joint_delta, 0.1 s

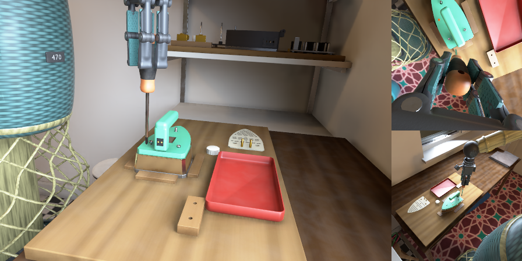R joints 144 41 45 126 -59 -67 8, 560 -156 251, -1 1 -100, 82 -57 -1, 31. Torso joints 548. Camera 798 -593 280, -29 90 -31, 94 32 5

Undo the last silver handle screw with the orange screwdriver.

R532476448484521528732490
